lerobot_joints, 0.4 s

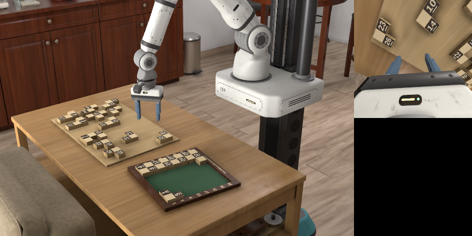R joints 13 36 121 1 23 -53, 495 -97 64, 0 1 -100, 63 -77 -1, 64. Torso joints 562. Base. Camera 1389 1277 835, -54 -72 -43, -80 60 -2
{"j1.pos": 12.8, "j2.pos": 36.3, "j3.pos": 120.6, "j4.pos": 0.8, "j5.pos": 23.4, "j6.pos": -52.7, "grip.pos": 58, "t1.pos": 562.4, "forward.pos": 0.0, "left.pos": 0.0, "turn_left.pos": 0.0}

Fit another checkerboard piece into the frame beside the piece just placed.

{"j1.pos": 26.9, "j2.pos": 39.6, "j3.pos": 112.5, "j4.pos": -0.2, "j5.pos": 28.0, "j6.pos": -48.7, "grip.pos": 58, "t1.pos": 562.4, "forward.pos": 0.2, "left.pos": 0.0, "turn_left.pos": 0.0}
